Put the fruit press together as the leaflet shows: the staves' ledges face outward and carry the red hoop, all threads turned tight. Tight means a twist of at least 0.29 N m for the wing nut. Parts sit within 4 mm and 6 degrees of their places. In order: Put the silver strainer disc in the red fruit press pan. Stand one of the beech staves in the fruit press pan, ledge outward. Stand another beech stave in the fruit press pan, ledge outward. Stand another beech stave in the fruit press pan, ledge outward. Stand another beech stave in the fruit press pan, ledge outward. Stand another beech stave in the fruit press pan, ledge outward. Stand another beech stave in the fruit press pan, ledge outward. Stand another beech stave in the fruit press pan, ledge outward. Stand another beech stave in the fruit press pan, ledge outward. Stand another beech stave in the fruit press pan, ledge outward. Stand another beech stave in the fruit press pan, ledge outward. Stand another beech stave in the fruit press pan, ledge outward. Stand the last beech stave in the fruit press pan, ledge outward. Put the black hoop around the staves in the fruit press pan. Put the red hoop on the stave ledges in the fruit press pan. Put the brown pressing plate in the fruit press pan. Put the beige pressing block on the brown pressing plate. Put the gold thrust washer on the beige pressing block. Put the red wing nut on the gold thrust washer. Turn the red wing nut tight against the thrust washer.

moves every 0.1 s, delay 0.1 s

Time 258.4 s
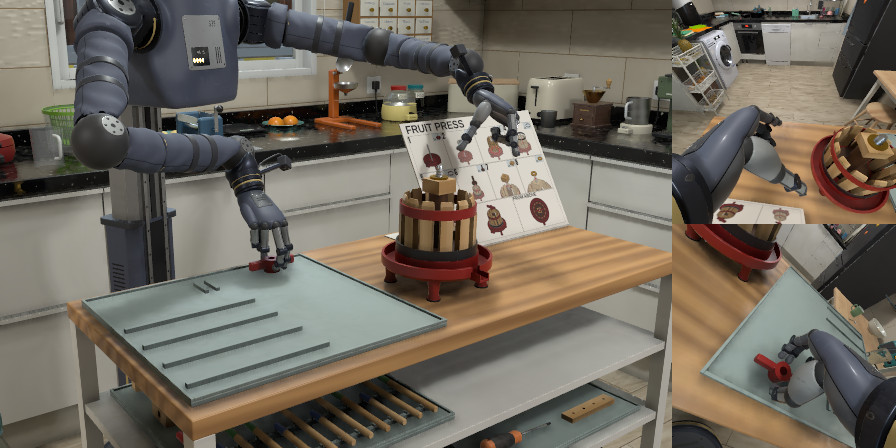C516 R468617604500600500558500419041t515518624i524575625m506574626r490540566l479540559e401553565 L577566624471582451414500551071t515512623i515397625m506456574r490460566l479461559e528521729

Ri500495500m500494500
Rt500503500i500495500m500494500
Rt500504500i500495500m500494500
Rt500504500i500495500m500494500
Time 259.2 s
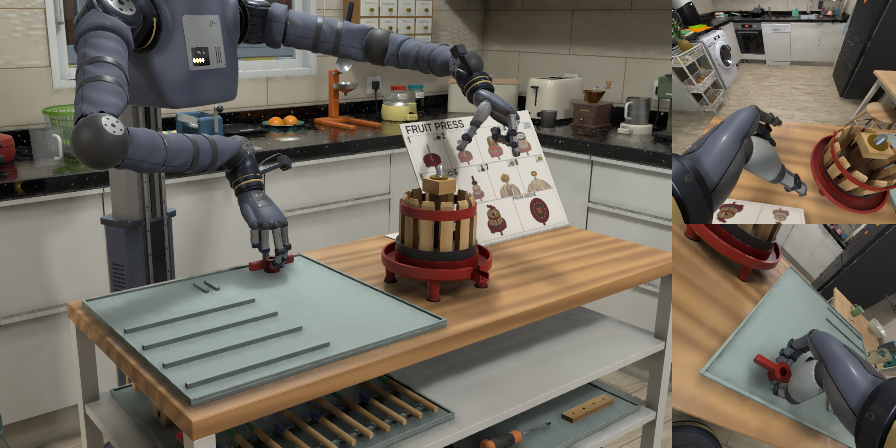C516 R469617603500600500558500419027t515524625i524565626m506566626r490540566l479540559e401553565 L577566624471582451414500551071t515512623i515397625m506456574r490460566l479461559e528521729

Rt500511497i499495498m500491497r500500498l500500498
Rt501516497i499494498r500500497
R500498500l501500497
R500494500t501514497r500500497
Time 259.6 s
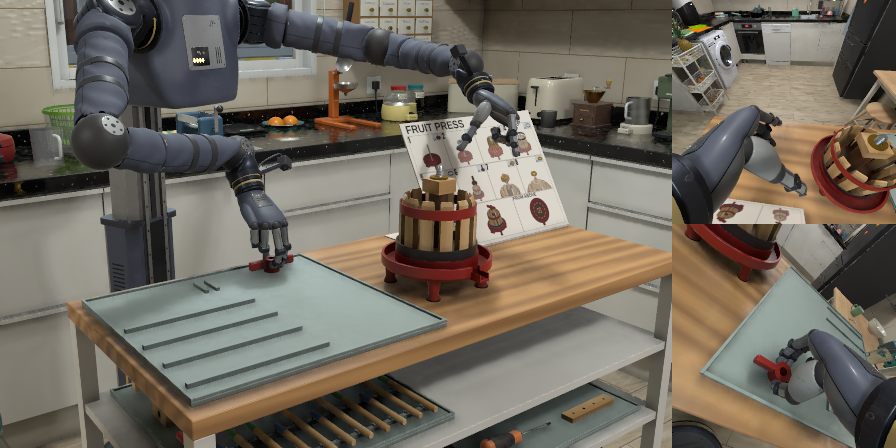C516 R469617604500600500558500419024t515525624i524564625m506565625r490540564l478540558e401553565 L577566624471582451414500551071t515512623i515397625m506456574r490460566l479461559e528521729

R501486500i499494498r500500497l501501498
R501478500500499500500m500492497l500500498e504490494
R505469497500496500500t501514496m500491497r500500497l500500498
R512460494499492500500t501516496i499493498m499490497l500500498
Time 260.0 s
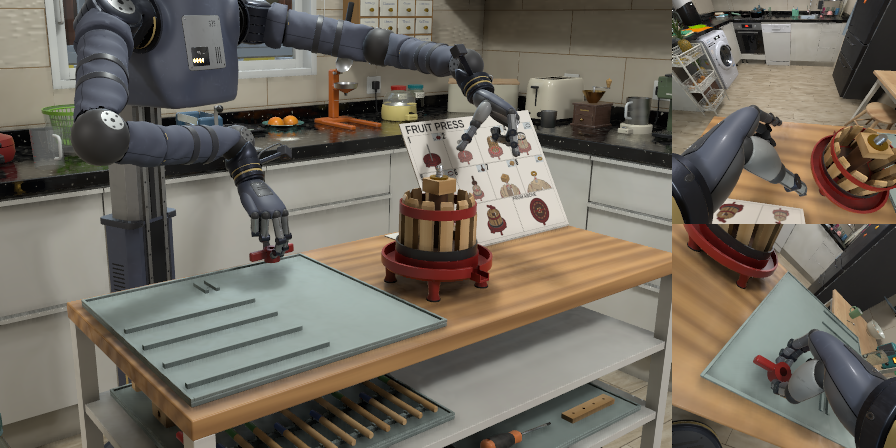C516 R469610604500600500559500419024t515526624i524564625m507565625r490540561l479540555e402551563 L577566624471582451414500551071t515512623i515397625m506456574r490460566l479461559e528521729

R518453491500487500500t501518495i498492498r500501497l500501498
R522449489500484500500t501519494m499489496l500501498e504467484
R524447488500483500500l500501498e503465484
R525447487500483500500i499491497r499501499e502466487
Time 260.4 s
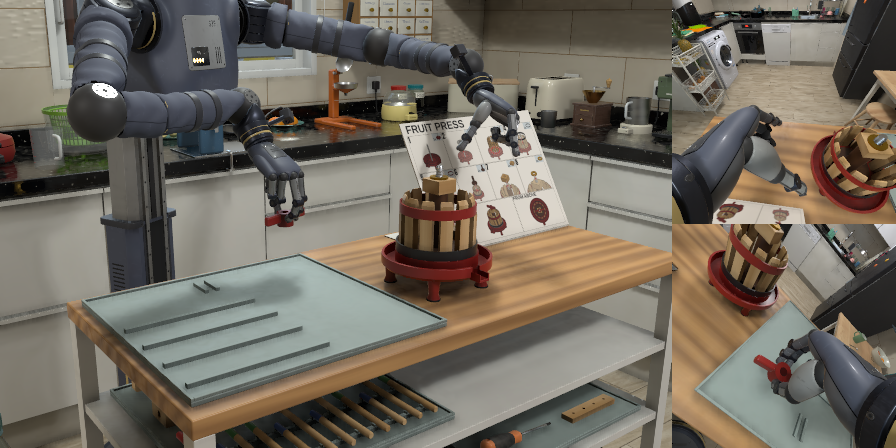C516 R479587598500600500576500435023t515526624i523564625m506564626r490541557l478541552e403536556 L577566624471582451414500551071t515512623i515397625m506456574r490460566l479461559e528521729

R524447488500483500500e502468489
R524446488500483500500e502469491
R524446488501483500500r500501499l500501499e502472493
R524447487501483500500e504472495
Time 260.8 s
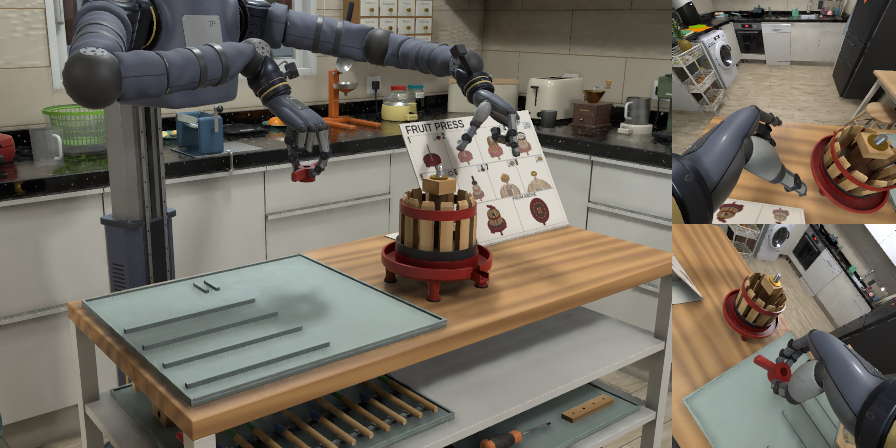C516 R488567594500600500589500454023t515526624i524563625m506564626r490542557l478541551e404526553 L577566624471582451414500551071t515512623i515397625m506456574r490460566l479461559e528521729

R526450488500483500500
R529453488500483499500
R536464489500483499500
R545478490500483500500
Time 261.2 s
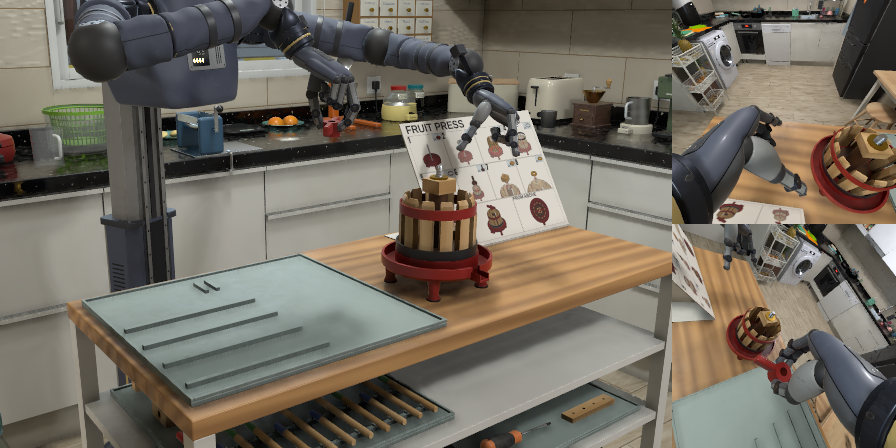C516 R500546588500600500598500479023t515526624i524563625m506564626r490542556l478542551e408515551 L577566624471582451414500551071t515512623i515397625m506456574r490460566l479461559e528521729

R552490491500483500500
R557497490500482499500
R557503493500482499500e542499520
R554509499499483499500e543498524
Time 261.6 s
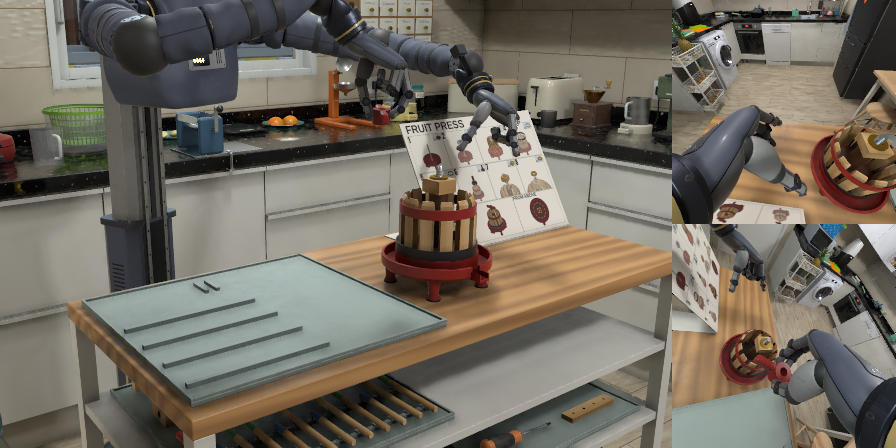C516 R526542583499600501600501509023t515526624i524563625m506564626r490542556l478542551e428513559 L577566624471582451414500551071t515512623i515397625m506456574r490460566l479461559e528521729

R548516508499484499500
R541525516499484499500
R531529518499487499500
R520528513499492499500
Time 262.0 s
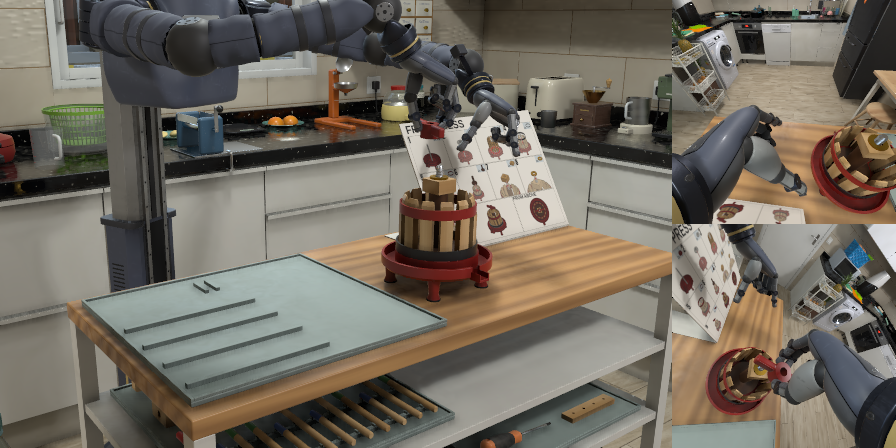C516 R543550588499600500596501530023t515526624i524563625m506564626r490542556l478542551e442514568 L577566624471582451414500551071t515512623i515397625m506456574r490460566l479461559e528521729

R509523507500496499500
R502517502500498500500
R499509500
R499504501
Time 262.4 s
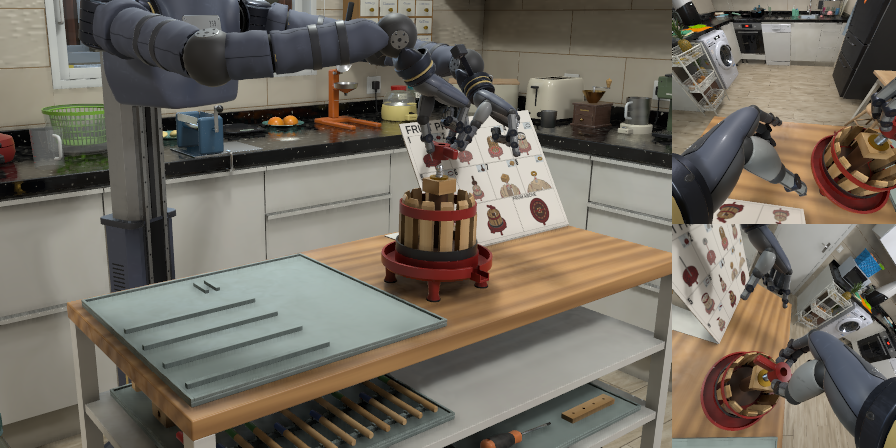C516 R548559590499600500594500535023t515526624i524563625m506564626r490542556l478542551e447519574 L577566624471582451414500551071t515512623i515397625m506456574r490460566l479461559e528521729

hold
hold
hold
hold
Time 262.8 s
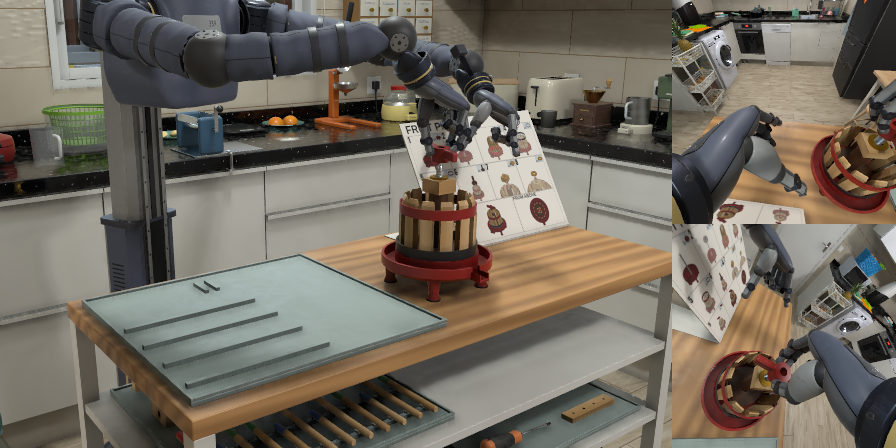C516 R548560590500600500594500535023t515526624i524563625m506564626r490542556l478542551e447520574 L577566625471582451414500551071t515512623i515397625m506456574r490460566l479461559e528521729

hold
hold
R499500501498500498500
R499501501497500497500i499492498m500488495r500501500
R498502501497500497500
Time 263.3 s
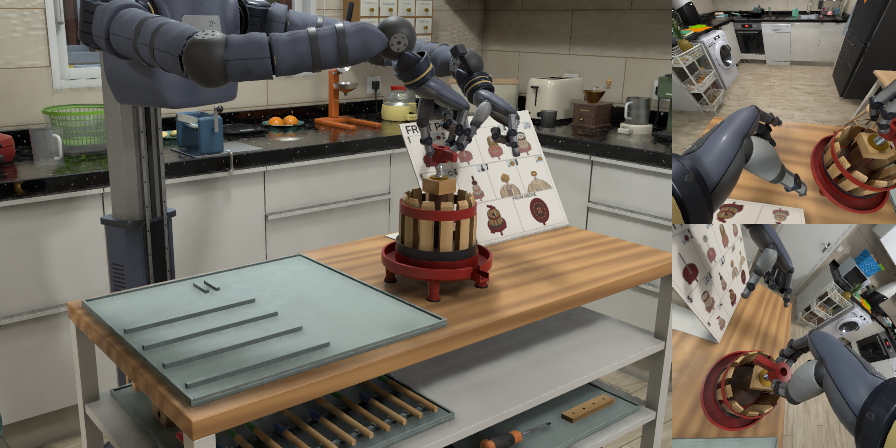C516 R548560590501600499594500535023t515526624i524563625m506564626r490542556l478542551e447520574 L577566624471582451414500551071t515512623i515397625m506456574r490460566l479461559e528521729

R498503501498500498500
R499504501
R500505500499500499500
R500504501
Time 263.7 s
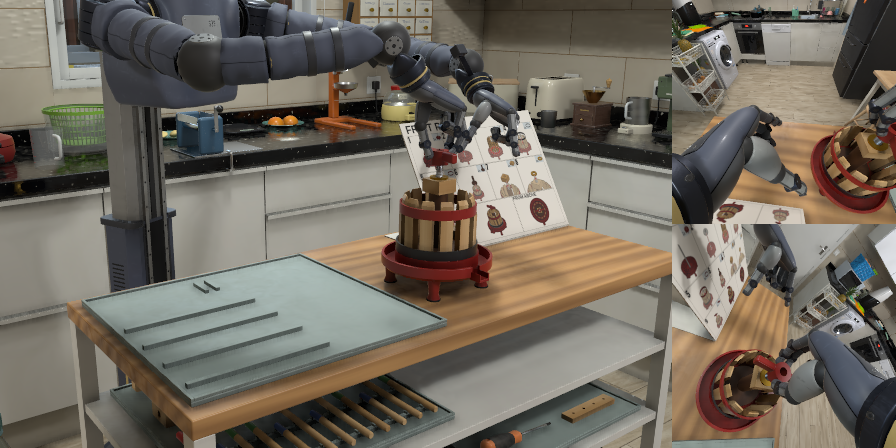C516 R547562591504600496594498535023t515526624i524563625m506564626r490543556l478542551e445521573 L577566624471582451414500551071t515512623i515397625m506456574r490460566l479461559e528521729

R499503501500503500500
R500501500500517500500
R500501500500533500500
R500501500500542500500
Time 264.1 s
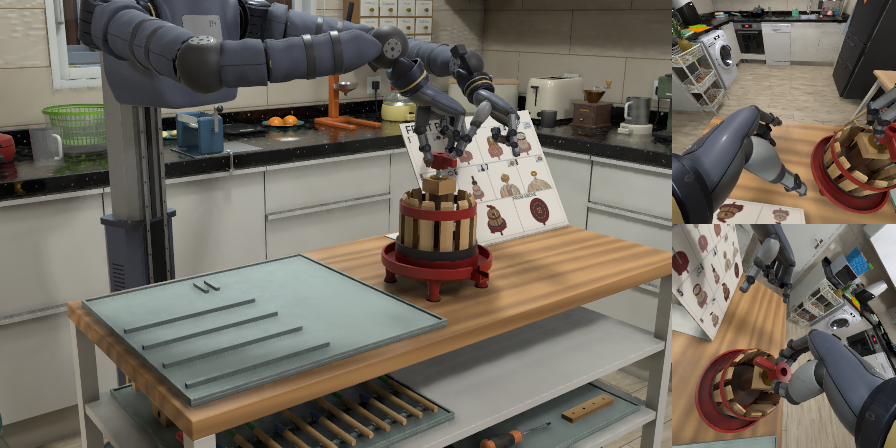C516 R547563591504600495597498525023t514526624i524563625m506564626r490543556l478542551e445522572 L577566624471582451414500551071t515512623i515397625m506456574r490460566l479461559e528521729

R501501500500547501500t504518495
R501501500500550501500
R501501500500551500500
R501501500499552500500
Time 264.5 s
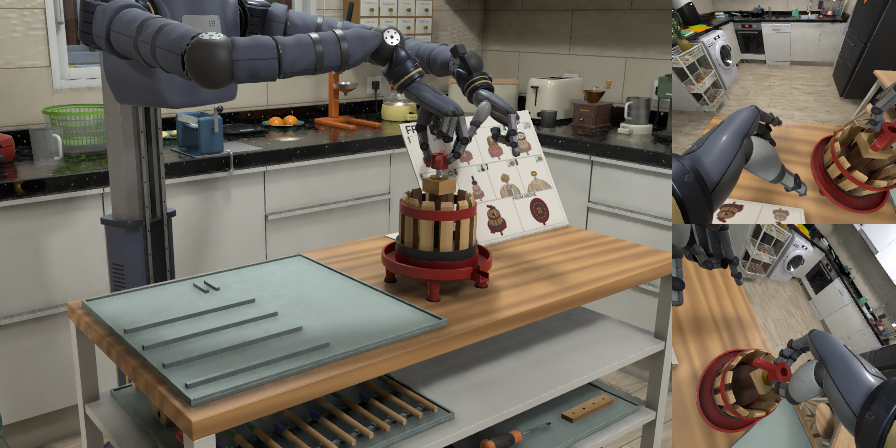C516 R548563591499600494591498459023t514526624i524563625m507565626r490543556l478542551e449520576 L577566624471582451414500551071t515512623i515397625m506456574r490460566l479461559e528521729

R500501500499553501500
R500501500499543501500
R500501501499522501500
hold
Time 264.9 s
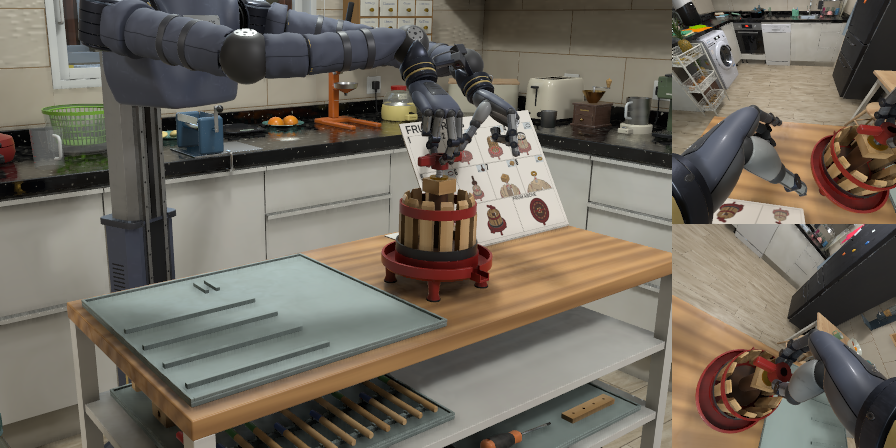C516 R548563590496600496540498409023t514526624i524563625m506564626r490543556l478542551e461519593 L577566625471582451414500551071t515512623i515397625m506456574r490460566l479461559e528521729

hold
hold
R499501501t502510498i499496499m500493497
Rt500501500i500499500m500499500
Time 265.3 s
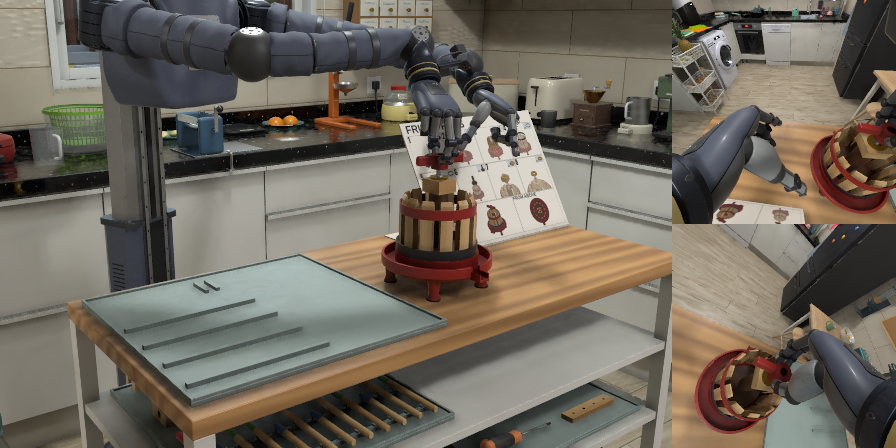C516 R548563590496600495536497407023t515526624i524563625m506564626r490543556l478542551e462519595 L577566624471582451414500551071t515512623i515397625m506456574r490460566l479461559e528521729

Rt499499500i500501500m500501500
R499501501501501500500t500497500i500502500m500502500
Rt500496500i500504500m500503500
R500501500500500500500t500493500i500509500m500508500r500499502l500499501
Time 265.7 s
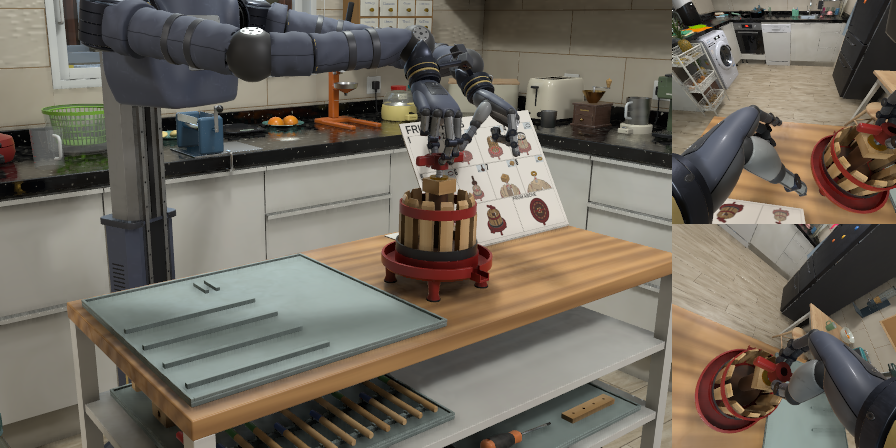C516 R548563590495600496535498406027t515524624i524565626m507567626r490543556l478542551e462519595 L577566624471582451414500551071t515512623i515397625m506456574r490460566l479461559e528521729

R500500500t500495500i499511499m500510499r500497503l500499503
Rt500498500i499507500m500506499r500497505l501498506
Rr500499506l501499504
Rr500500505
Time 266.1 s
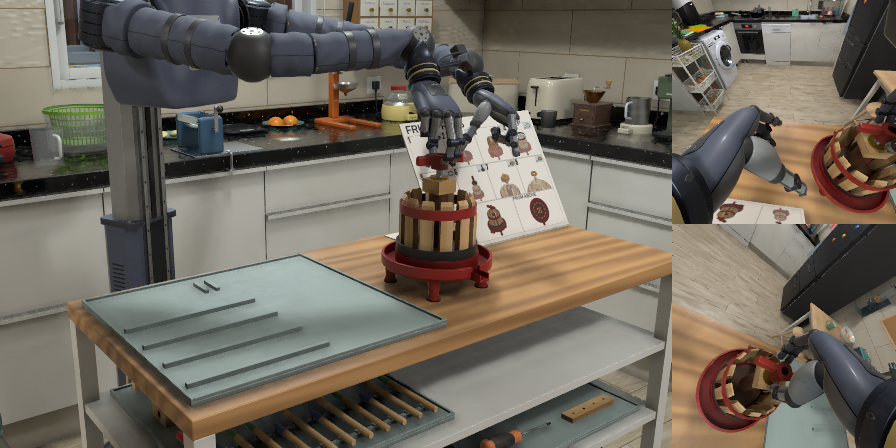C516 R548564591495600496535498406042t515519624i524575625m507576625r490540559l478541554e462519595 L577566625471582451414500551071t515512623i515397625m506456574r490460566l479461559e528521729

Ri500499500m500499500r500499503l501498503
R500499500r500500502
R500496500r500500502l500499503
R500490500
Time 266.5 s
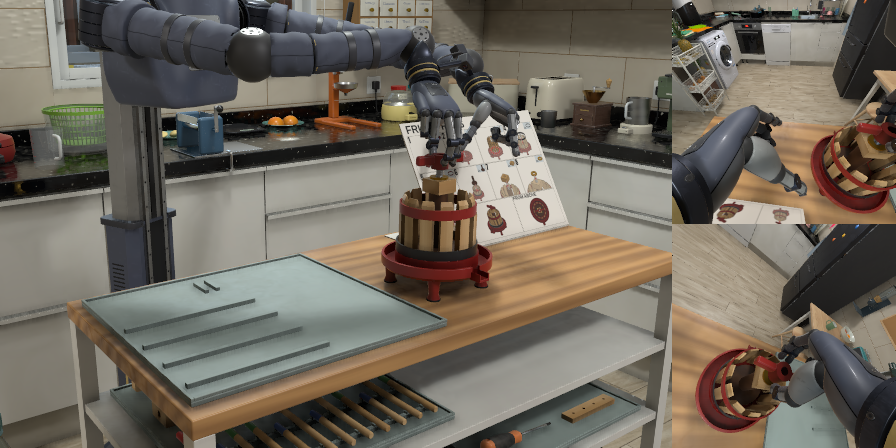C516 R548564590495600496535498406041t515519624i523575626m507575625r490540564l479539558e462519595 L577566624471582451414500551071t515512623i515397625m506456574r490460566l479461559e528521729

R498486496501495500500
R496486488502484499500e484495470
R494489480503475498500
R493493476504471498500
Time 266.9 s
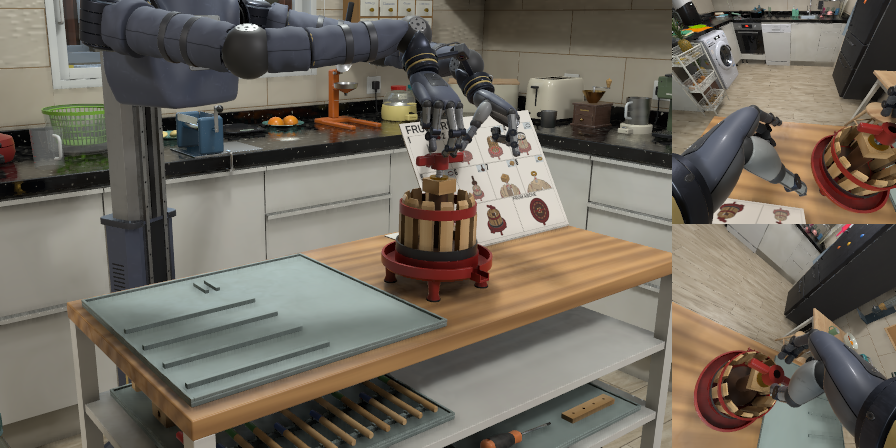C516 R547559588496600497545499411041t515519624i523575625m507575625r490540566l479539559e459517589 L577566625471582451414500551071t515512623i515397625m506456574r490460566l479461559e528521729

R494497480503476498500
R497499490502487498500
hold
R501500502500500500500
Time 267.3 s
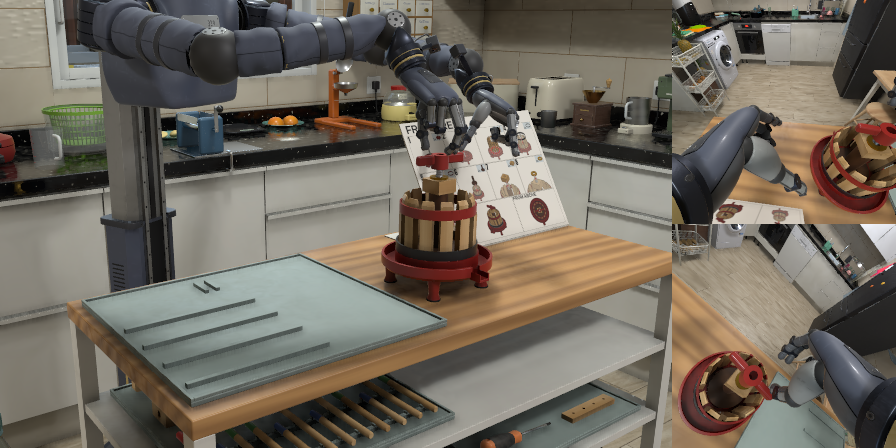C516 R545557580500600500571500430041t515519624i523575625m507575625r490540566l479539559e450518577 L577566624471582451414500551071t515512623i515397625m506456574r490460566l479461559e528521729

hold
R500500500500498500500t500504500i500495500m500495500
R500500499500492500500
R500500499500487500500t500504500i500495500m500495500
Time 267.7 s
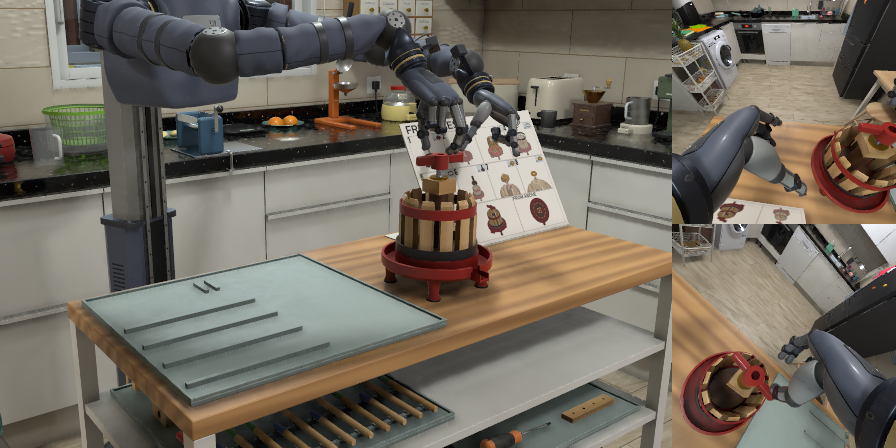C516 R545557581500600500573500431039t515520624i523574625m507574625r490540566l479539559e449519576 L577566625471582451414500551071t515512623i515397625m506456574r490460566l479461559e528521729

R500500500500484500500t500504500i500495500m500495500
R501501500500483500500i500495500m500495500
R501501500500483500500t500503500i500495500m500495500
R501500499500483500500t500504500i500495500m500495500e492499493
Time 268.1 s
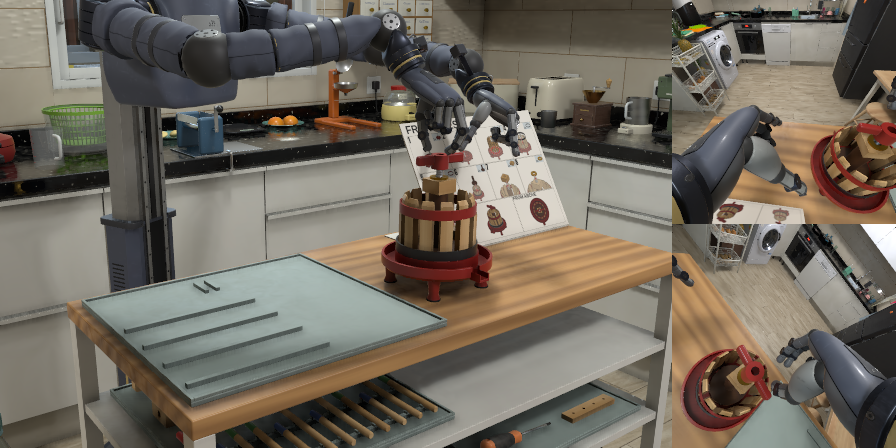C516 R546557581500600500586500449028t515525624i523567626m507567625r490540566l479539559e447519574 L577566624471582451414500551071t515512623i515397625m506456574r490460566l479461559e528521729

R501500500501482499500i500495500m500495500
R500503500501485499500t500504500i500494500m500495500
R500511500500492500500t500504500i500494500m500495500
R500514500500497500500t500504500i500494500m500495500
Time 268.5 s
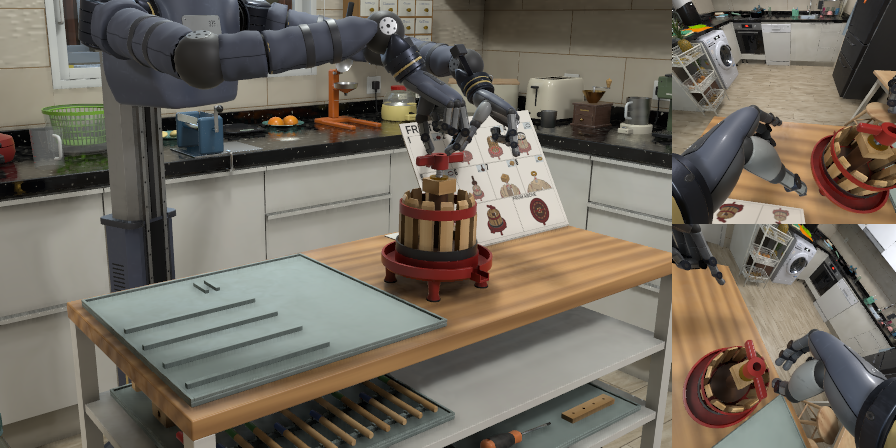C516 R546558581500600500596500472018t515528624i523561626m507561625r490540566l479539559e444520571 L577566624471582451414500551071t515512623i515397625m506456574r490460566l479461559e528521729

R500512501t500504500i500494500m500495500
R500507500500500500500t500504500i500494500m500495500
Rt500504500i500495499m500495500
Rt500504500m500495500
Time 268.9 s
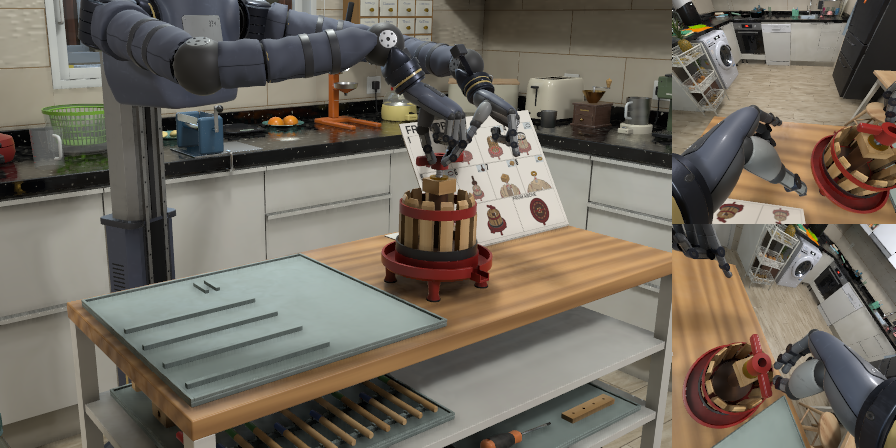C516 R546563581500600500597500475006t515533624i524554626m507555625r490540566l479539559e444522572 L577566625471582451414500551071t515512623i515397625m506456574r490460566l479461559e528521729

Rt500504500
Rt500505500
R493500505t500505500
R479500515t500505500
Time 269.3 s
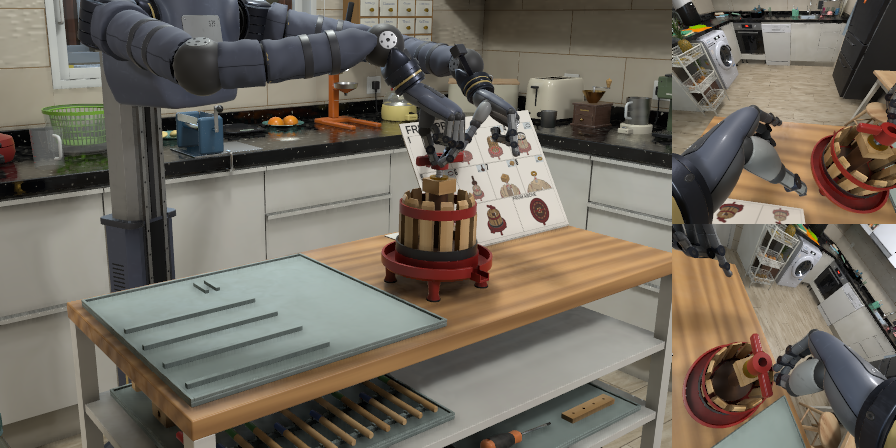C516 R546563581500600500597500475000t515538624i524550625m507550625r490540566l479539559e444522572 L577566624471582451414500551071t515512623i515397625m506456574r490460566l479461559e528521729

R476500526t500502499m500499499
R487500536t501507497i499496499m499496498r500500499l500501499e500501500
R506500540t502515494i498492497m499492496r500500497l501500497
R526500534t502520492i498490496m499491495l501501497
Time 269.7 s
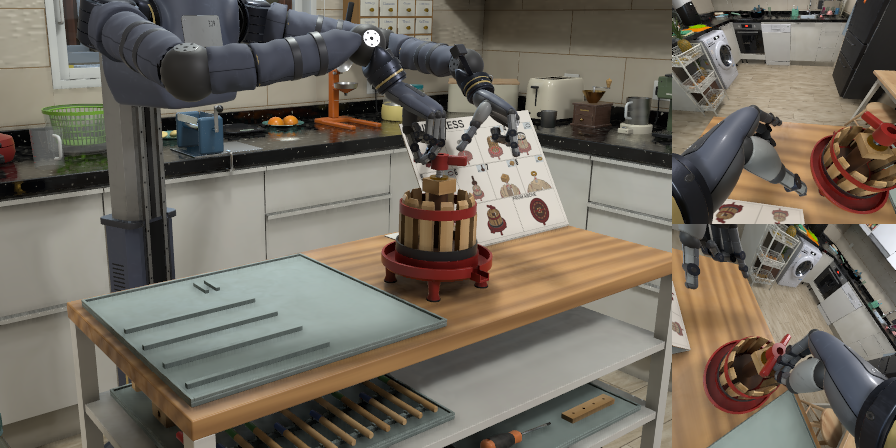C516 R539563590500600500597500475000t515541624i523550625m507550625r490540566l478539559e440524569 L577566624471582451414500551071t515512623i515397625m506456574r490460566l479461559e528521729

R538502520r500500497
R541504497r500500497l501501498
R533504478t501518492i497493497r500500497l500500498
R516504463r500500497l500500498
